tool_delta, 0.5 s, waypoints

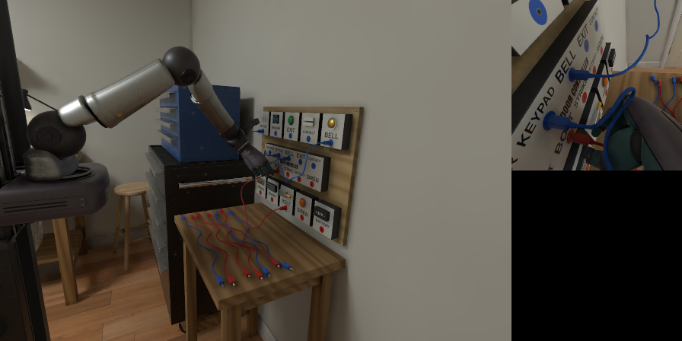R 66 237 1012, 53 70 48, 45 25 -86, 7, tips 15 32 124, 15 63 125, 7 44 74, -10 40 66, -21 39 60. Base. Camera 456, 1 23 97, 100 -4 0

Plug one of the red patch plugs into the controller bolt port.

R499500499500500500493t500509500i500493500m500500500r500500500l500500499
